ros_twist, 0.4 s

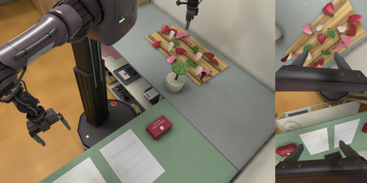R 68 -450 975, 42 0 -91, 42 89 19, 110. L 255 585 1024, 2 6 -100, -34 94 5, 80. Base. Camera 500 -616 1822, -24 54 -81, 86 50 8

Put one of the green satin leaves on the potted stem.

right_twist: {linear: {x: -0.001, y: 0.001, z: 0.001}, angular: {x: 0.00, y: 0.00, z: 0.00}}
right_gripper: {position: 0.110}
left_twist: {linear: {x: -0.054, y: 0.113, z: -0.198}, angular: {x: 0.19, y: -0.11, z: 1.11}}
left_gripper: {position: 0.049}
cmd_vel: {linear: {x: 0.000, y: 0.000}, angular: {z: 0.000}}
